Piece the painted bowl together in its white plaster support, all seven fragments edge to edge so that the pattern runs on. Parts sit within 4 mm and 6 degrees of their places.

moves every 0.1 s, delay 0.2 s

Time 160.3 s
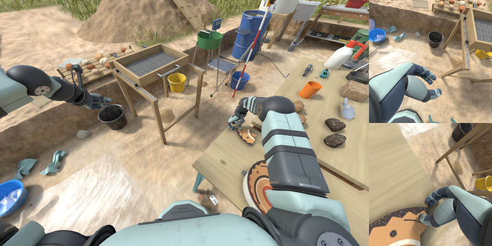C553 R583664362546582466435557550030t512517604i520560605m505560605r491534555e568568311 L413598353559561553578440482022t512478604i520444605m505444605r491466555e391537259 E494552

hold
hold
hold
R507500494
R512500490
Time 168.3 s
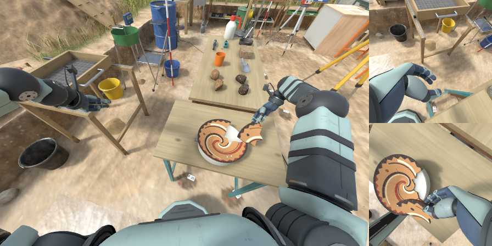C554 R590625339437536431506591541003t513537604i520553605m505552604r491536547e593556290 L416597344559561553578440481022t512478604i520444605m505444605r491466555e391537242 E494552

R503508486501534507500e528522484
R503509486501533507500
R504509487502534506500
R505509489503535505500
R504510491505535505500
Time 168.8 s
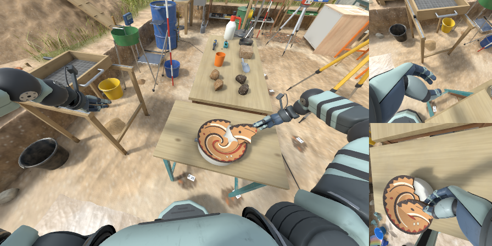C554 R589630336406527481519592535003t513537604i520553605m505552604r491536547e619565266 L416597343559561553578440481022t512478604i520444605m505444605r491466555e391537242 E494552

R502511492505534505500
R501513492505533504500
R500516493506533504500
R499518494506530503500
R500519494505524503500
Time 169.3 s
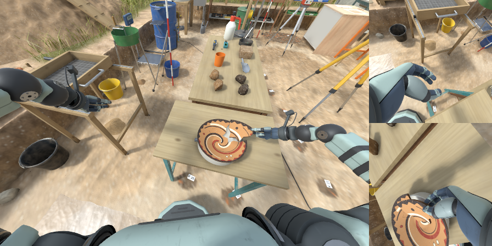C554 R589637336411520542533590528003t513537604i520553605m505552604r491536547e629579236 L416597344559561553578440481022t512478604i520444605m505444605r491466555e391537243 E494552

R501514495503515502500
hold
hold
hold
hold
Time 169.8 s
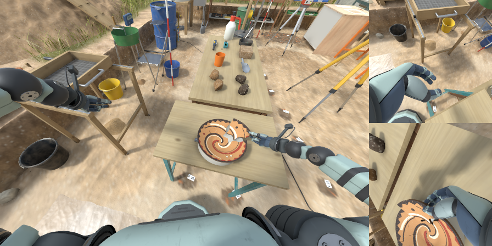C554 R589642336423515562537590524003t513537604i520553605m505552604r491536547e629581230 L416597344559561553578440481022t512478604i520444605m505444605r491466555e391537243 E494552

Rt500515493
R502500497
R503501497
hold
hold
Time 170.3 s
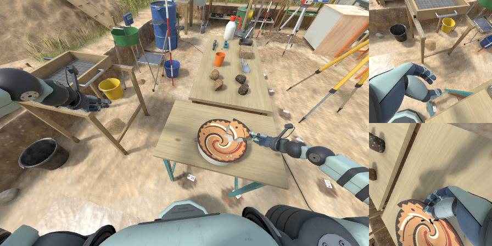C554 R589642335423515562537590524003t513537604i520553605m505552604r491536547e629581230 L416597344559561553578440481022t512478604i520444605m505444605r491466555e391537243 E494552

R502500497
hold
R502500497500501501500
R502501496501504502500
R502502494502506503500
